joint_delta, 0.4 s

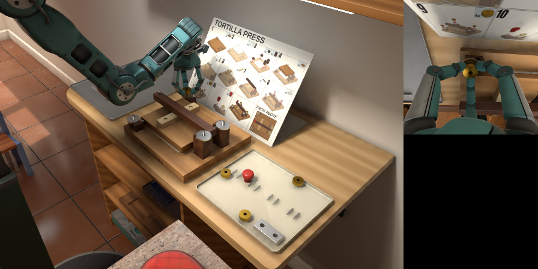R joints 6 27 90 35 -95 125, 571 12 85, 0 -1 -100, -52 -85 1, 24, tips 0 -20 152, 17 10 152, -17 10 152. Torso joints 749. Base. Camera -172 -780 723, 57 55 -61, 69 -72 -1

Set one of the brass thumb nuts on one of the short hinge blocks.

R498496504488513521498t500499500i501500500m499500500 B500500500
